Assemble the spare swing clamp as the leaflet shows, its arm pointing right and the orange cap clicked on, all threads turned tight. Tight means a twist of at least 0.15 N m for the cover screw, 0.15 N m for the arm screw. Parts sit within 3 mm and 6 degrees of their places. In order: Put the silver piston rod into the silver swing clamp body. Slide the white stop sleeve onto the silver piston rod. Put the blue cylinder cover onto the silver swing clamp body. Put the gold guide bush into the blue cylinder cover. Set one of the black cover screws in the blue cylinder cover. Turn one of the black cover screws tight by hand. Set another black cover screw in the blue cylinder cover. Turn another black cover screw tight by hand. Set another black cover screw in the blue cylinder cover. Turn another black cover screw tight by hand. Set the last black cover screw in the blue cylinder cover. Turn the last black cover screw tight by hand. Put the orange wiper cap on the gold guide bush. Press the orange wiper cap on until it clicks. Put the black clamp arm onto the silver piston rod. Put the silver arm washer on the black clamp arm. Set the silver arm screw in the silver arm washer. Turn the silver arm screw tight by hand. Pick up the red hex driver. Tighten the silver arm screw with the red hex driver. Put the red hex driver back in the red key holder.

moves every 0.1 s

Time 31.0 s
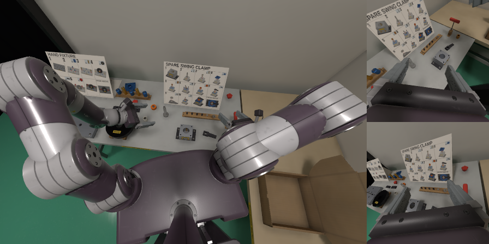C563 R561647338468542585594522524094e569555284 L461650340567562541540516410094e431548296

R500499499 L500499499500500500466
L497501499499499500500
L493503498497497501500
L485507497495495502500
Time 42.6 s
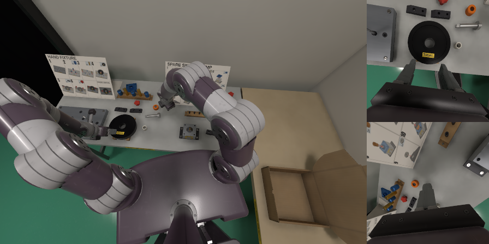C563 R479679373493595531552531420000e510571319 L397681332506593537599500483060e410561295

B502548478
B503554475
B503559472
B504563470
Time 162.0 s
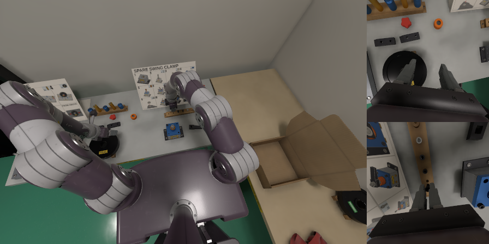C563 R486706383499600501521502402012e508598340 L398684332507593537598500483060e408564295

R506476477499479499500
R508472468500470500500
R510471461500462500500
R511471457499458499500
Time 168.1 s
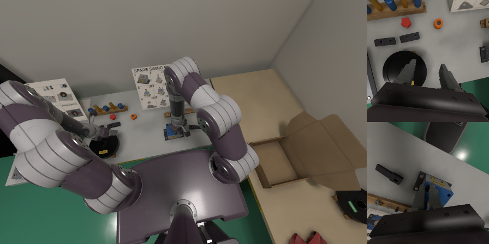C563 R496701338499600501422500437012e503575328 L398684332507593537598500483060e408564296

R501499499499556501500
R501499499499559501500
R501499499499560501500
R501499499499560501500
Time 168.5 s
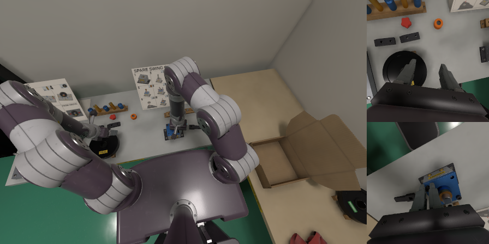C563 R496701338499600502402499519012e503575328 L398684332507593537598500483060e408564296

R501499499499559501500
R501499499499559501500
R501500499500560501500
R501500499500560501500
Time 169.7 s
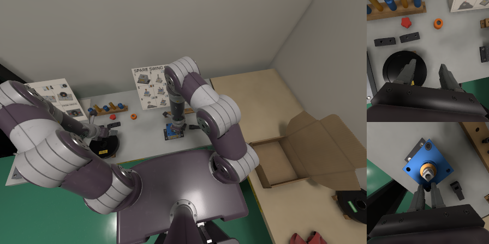C563 R496702338498600501533499595019e503575329 L398684332507593537598500483060e408564296

R502499499501442500500
R502500499501439499500
R502500499501439499500
R501499499501440500500
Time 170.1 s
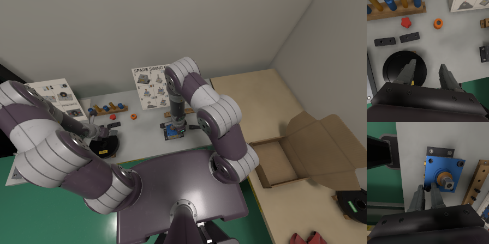C563 R496702338498600501448498585019e503575329 L398684332507593537598500483060e408564296

R501499499501440500500
R501499499501439499500
R501500499501439499500
R501500499501440500500
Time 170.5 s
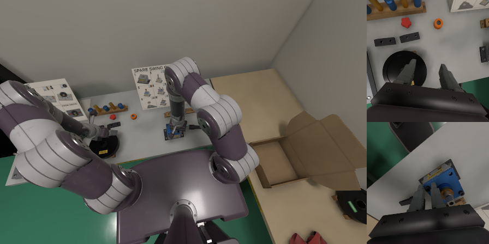C563 R496702338498600502403498524019e503575329 L398684332507593537598500483060e408564296

R501500499501439500500
R502499499501439499500
R502499499501440499500
R501500499501440499500
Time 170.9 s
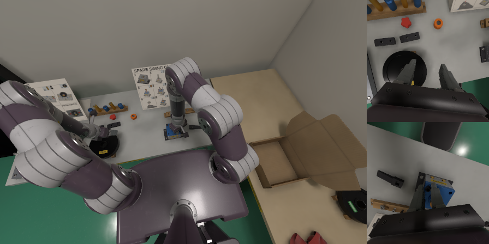C563 R496701339498600501427500431019e504575328 L398684332507593537598500483060e408564296

R501500499501439500500
R502500498501439499500
R502499498501440499500
R501500498501440499500
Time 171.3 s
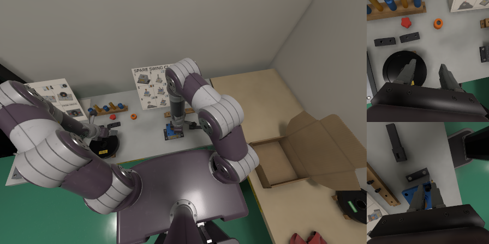C563 R496702338499600501507501400019e504575328 L398684332507593537598500483060e408564296

R501499499501439500500
R502499499501439500500
R501499499501440500500
R501500500500440500500
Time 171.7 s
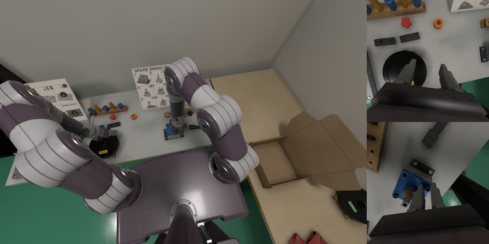C563 R496702338498600502582502443019e503575328 L398684332507593537598500483060e408564296

R501500500500441500500
R501500499501446500500
R501499499501459500481e502501496
R502499499500492500500e500500499
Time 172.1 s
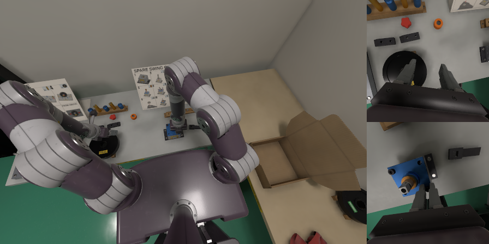C563 R496702338498600501600502507012e503576329 L398685332507593537598500483060e408564296

R501499499500526500500e499500501
R501499499499548501500e500500497
R501499499499558501500e500500501
R501499499499561501500e499500501
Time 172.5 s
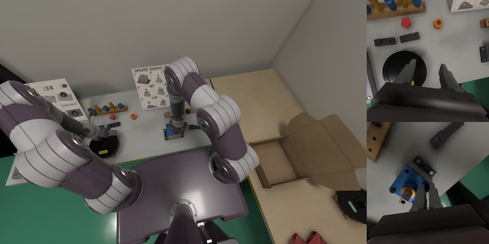C563 R496702338498600501581502441012e503576329 L398685332507593537598500483060e408564296

R501499499499561500500e499500500
R501499499499561501500e499500500
R501499499499562501500e500499500
R501499499499561501500e502500497
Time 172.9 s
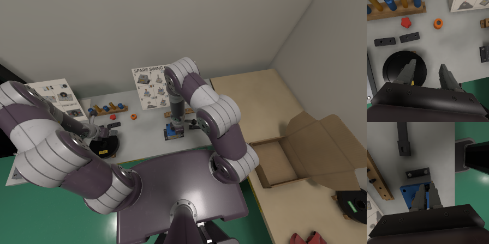C563 R496702338498600502506502400012e503576329 L398685332507593537598500483060e408564296

R501499499499561501500e502500498
R501499499499561501500e501500500
R501499499499562501500
R501499499499562501500e500500501
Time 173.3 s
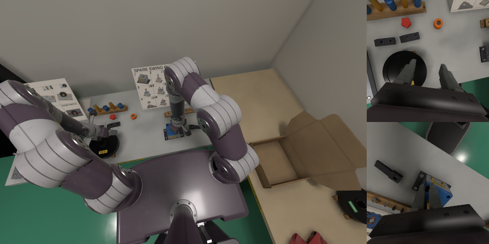C563 R496701339499600502426500433012e503575329 L398684332507593537598500483060e408563296

R501499499499561501500e501500501
R501499499499561501500e501500502
R501499499499560502500
R501499499499561502500e499499502
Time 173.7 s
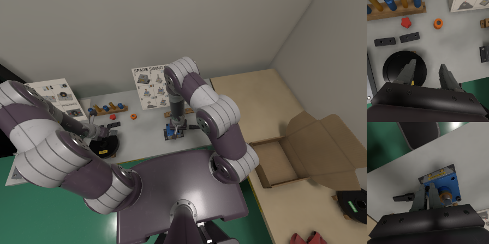C563 R496702339499600501400499504012e502575329 L398684332507593537598500483060e408564296

R501499499499561501500e499499501
R501499499499561501500e500500500
R501499499499561501500
R501499499499561501500
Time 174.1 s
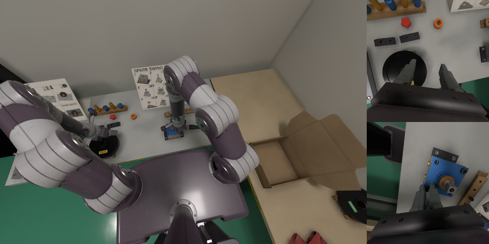C563 R496702338498600501449498586012e502575330 L398684332507593537598500483060e408564296

R501499499500561501500
R501499499500561501500
R501499499499560501500
R501499499499554501500
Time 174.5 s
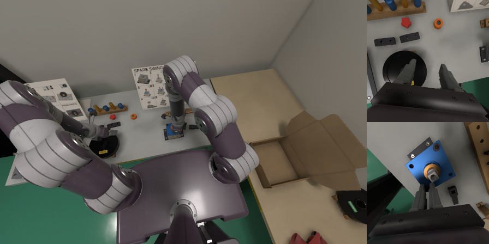C563 R496702339499600502524499597012e502575330 L398684332507593537598500483060e408564296

R501499499499545501500
R501499499499526501500
R501499499499509501500e506501493
Re506501493
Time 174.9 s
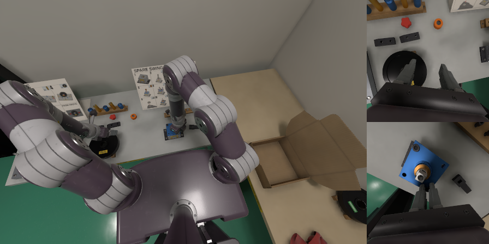C563 R496702338499600502562500578012e502575330 L398684332507593537598500483060e408564296

Re506501493
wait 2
R501499499500483500510
R501499499500464500507
R502499499500450500500
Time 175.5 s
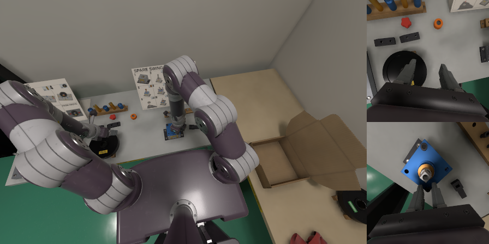C563 R496702339499600501541499591019e502575330 L398684332507593537598500483060e408564296

R502499499501443500500
R502500498501440500500
R502500498501439500500
R502500498501439500500
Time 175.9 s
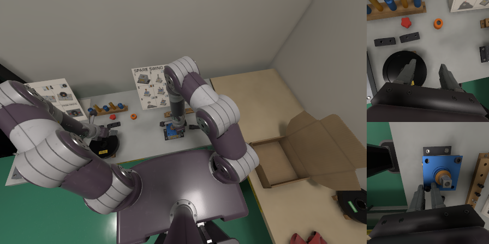C563 R496702338498600501458498591019e503575329 L398684332507593537598500483060e408564296

R501499499501439500500
R501499499501439499500
R501500499501443499500
R501500499501456500500
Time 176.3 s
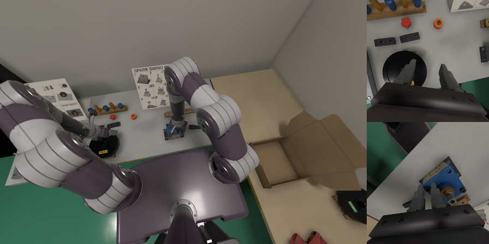C563 R496702339498600502403498525019e503575329 L398684332507593537598500483060e408564296

R502499498500471500500
R502499499500478500500
R501500499500480500500
R501500499501481500500
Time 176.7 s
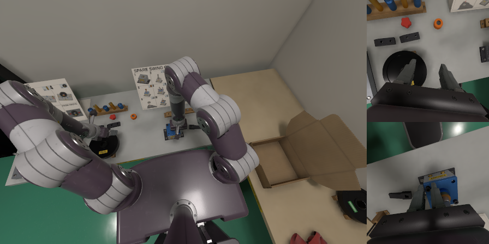C563 R496702339498600501401498487019e503575329 L398684332507593537598500483060e408564296

R501499499501478500500
R501499499501464500500
R502499498501452499500
R502500499501457499500
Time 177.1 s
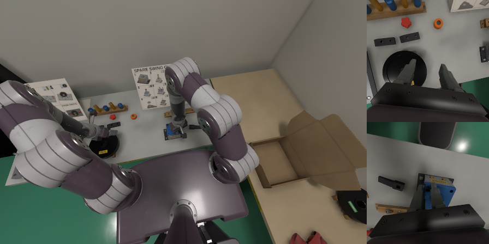C563 R496702338498600502419499441019e503575329 L398684332507593537598500483060e408564296

R501500499500471500500
R501500499500478500500
R501499499500480500500
R501499499501480500500
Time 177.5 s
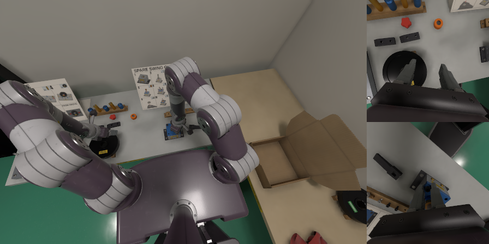C563 R496702338498600501447500415019e503575329 L398684332507593537598500483060e408564296

R502499499501478500500
R502499499501464500500
R501499499501449499500
R501500499501441499500
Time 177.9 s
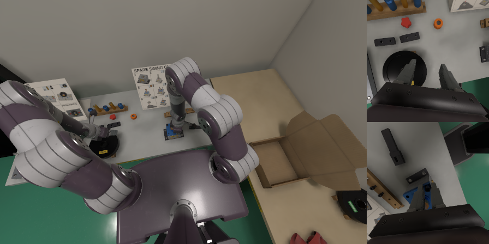C563 R496702339498600502497501400019e503575329 L398684332507593537598500483060e408564296

R501500499501440499500
R501499499501439500500
R502499499501440500500
R502499499501440500500
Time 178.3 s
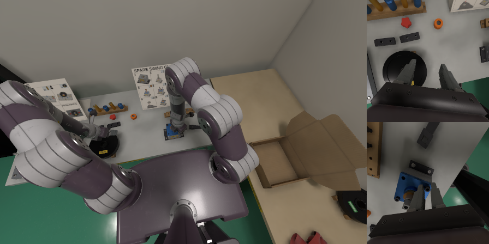C563 R496702338498600501575502434019e504575328 L398684332507593537598500483060e408564296

R501500499501441500500
R501500499501446499500
R501499499501458499481
R501499500500491500500
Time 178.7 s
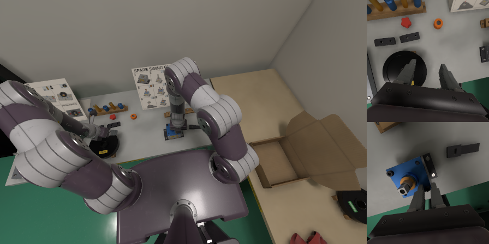C563 R496702338499600501600501505012e503575329 L398684332507593537598500483060e408564296

R501499500500526501500
R501499500500549501500
R501499500499558501500
R502499500499561501500
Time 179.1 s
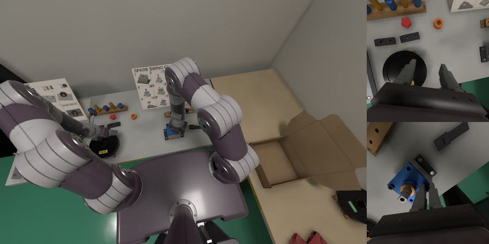C563 R496702338498600501587502451012e503576329 L398684332507593537598500483060e408564296

R502499500499562500500
R502499499499562500500
R502500499499562500500
R502500499500562500500
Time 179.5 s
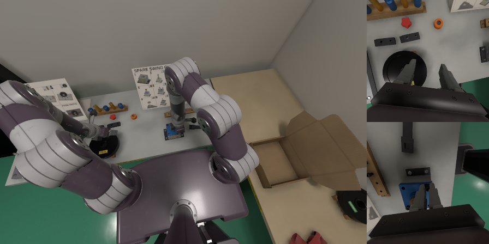C563 R496702338498600501517501401012e503576329 L398684332507593537598500483060e409564296

R503500499499561500500
R503500499499561501500
R503500498499559501500
R502500498499545500500
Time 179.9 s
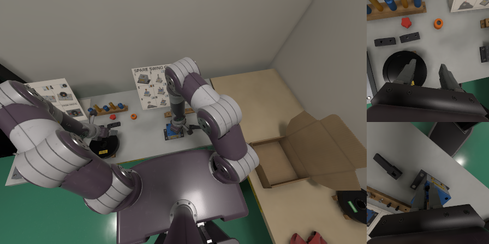C563 R496702339498600502435500424012e504576329 L398684332507593537598500483060e409564296

R502499498499529500500
R502499498499521500500
R502499498500520500500
R502499498500520501500
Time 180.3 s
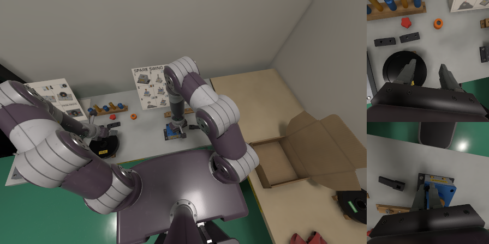C563 R496702339499600501411499454012e503575329 L398684332507593537598500483060e408564296

R502499498500520501500
R502500498499520500500
R502500497499520500500
R502500497500520500500
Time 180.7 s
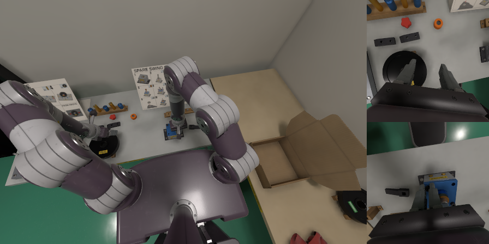C563 R496702339499600501402499482012e503575329 L398684332507593537598500483060e408564296

R502500497500520501500
R502500497500520501500
R501500497499522500500
R501500497499536500500
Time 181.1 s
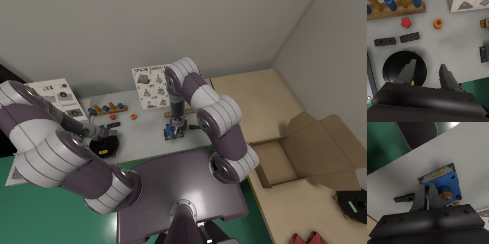C563 R496702339499600502401498513012e503576329 L398684332507593537598500483060e408564296

R501500498499551501500
R501500498499559501500
R501500498500558501500
R501500498500545501500
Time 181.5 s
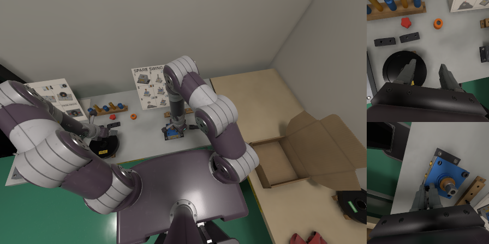C563 R496702338499600501439498579012e502575330 L398684332507593537598500483060e408564296

R501500498500530501500
R500500498500521501500
R500500498500520501500
R500500498500520501500
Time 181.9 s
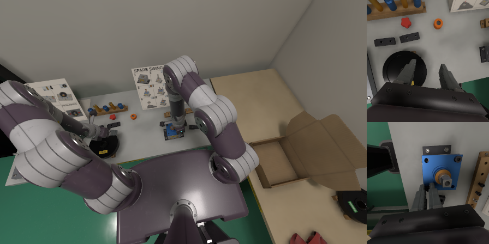C563 R496702338499600501473498596012e501575330 L398684332506593537598500483060e408564296

R500499498500523501500
R500500499499536501500
R500500499499549501500
R500500499499552501500
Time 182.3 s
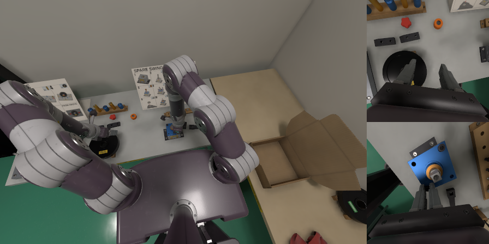C563 R496702338499600501524499597012e501575331 L398684332507593537598500483060e408564296

R500500499499542501510
R500499499500509501508
R500499499500475501500
R501499499500452500500
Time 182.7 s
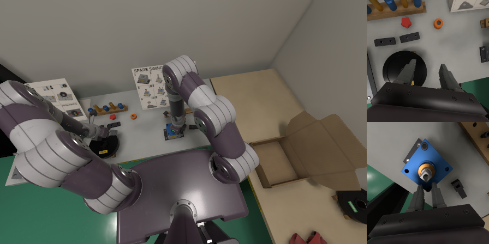C563 R496702338499600501541499591022e501575331 L398684332507593537598500483060e408564296

R502500499501443500500
R502500499501439500500e502501499
R502500499501439500500
R501500499501439500500
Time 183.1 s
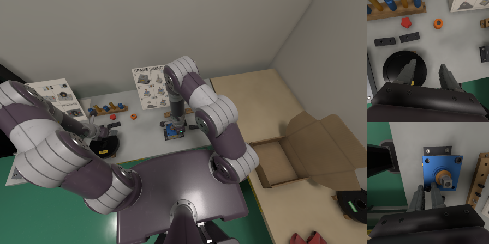C563 R496702338498600501458498591020e502576330 L398684332507593537598500483060e408564296

R501500499501439500500
R501499499501439499500
R501499499501440499500
R502499498501440500500
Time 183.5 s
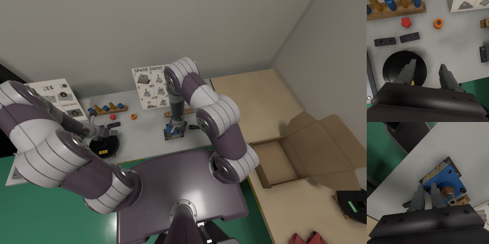C563 R496702338499600501403498524020e503576329 L398684332507593537598500483060e408564296

R502499499501442500500
R501500499501456500500
R501500499500471500500
R501499499500479500500
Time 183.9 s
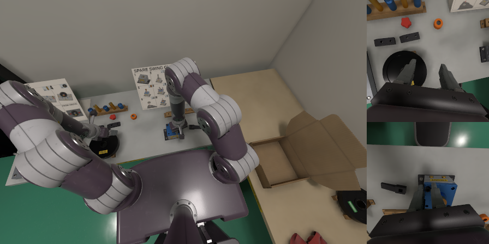C563 R496702339498600501409499459020e503576329 L398684332507593537598500483060e408564296

R502500499501481500500
R501500499501481500500
R502499498500478499500
R501499499501464499500
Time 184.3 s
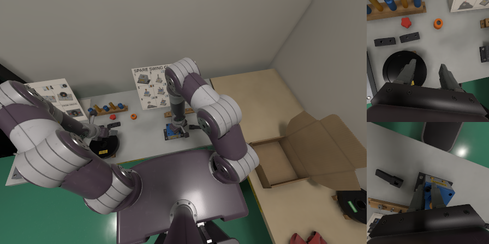C563 R496702339498600501425500434020e503576329 L398684332507593537598500483060e408564296

R501500499501451500500
R501499499501457500500
R502499499500471500500
R501499499500478500500
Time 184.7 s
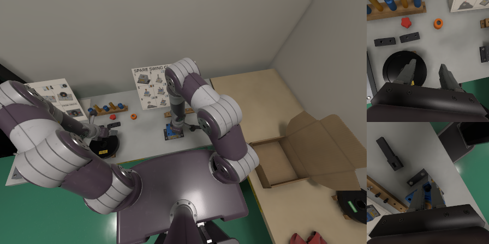C563 R496702338498600501474501403020e503576329 L398684332507593537598500483060e408564296

R501500499500480500500
R501500499501480500500
R502500499501478500500
R502499499501464500500
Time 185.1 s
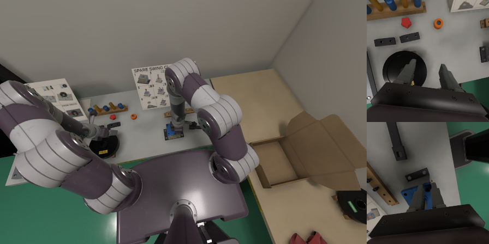C563 R496702338498600501505501400020e503576329 L398684332507593537598500483060e408564296

R501499500501449500500
R501499499501441499500
R501499499501439499500
R501499499501439500500
